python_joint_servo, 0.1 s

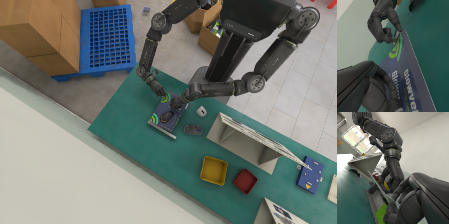R joints 46 45 -79 50 -3 64 54, 534 -223 831, 24 66 -71, 24 67 70, 0, tips 15 28 90, 16 45 91, 6 36 63, -8 33 55, -18 33 49. L joints 50 -1 -71 62 30 -46 -6, 568 -123 822, 31 14 -94, -44 90 -1, 0, tips 14 -32 89, 17 -41 89, 6 -38 53, -8 -36 47, -18 -35 43. Torso joints 765. Base. Camera 868 10 1776, -26 -16 -95, -51 86 -1
right.servo_j([0.799, 0.778, -1.374, 0.880, -0.056, 1.118, 0.950])
right.gripper.move(0.000)
right.move_thumb(0.015, 0.028, 0.090)
right.move_index(0.016, 0.045, 0.091)
right.move_middle(0.006, 0.036, 0.063)
right.move_ring(-0.008, 0.033, 0.055)
right.move_little(-0.018, 0.033, 0.049)
left.servo_j([0.870, -0.011, -1.244, 1.090, 0.525, -0.810, -0.100])
left.gripper.move(0.000)
left.move_thumb(0.014, -0.032, 0.089)
left.move_index(0.017, -0.041, 0.089)
left.move_middle(0.006, -0.038, 0.053)
left.move_ring(-0.008, -0.036, 0.047)
left.move_little(-0.018, -0.035, 0.043)
torso.move(0.765)
base.move(0.000, 0.000, 0.000)

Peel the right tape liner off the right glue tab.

right.servo_j([0.801, 0.774, -1.375, 0.872, -0.057, 1.121, 0.952])
right.move_thumb(0.016, 0.036, 0.086)
right.move_index(0.017, 0.040, 0.087)
right.move_middle(0.006, 0.036, 0.060)
right.move_ring(-0.008, 0.033, 0.052)
right.move_little(-0.018, 0.033, 0.047)
left.servo_j([0.864, -0.015, -1.248, 1.063, 0.523, -0.793, -0.105])
left.move_thumb(0.015, -0.040, 0.086)
left.move_index(0.018, -0.035, 0.087)
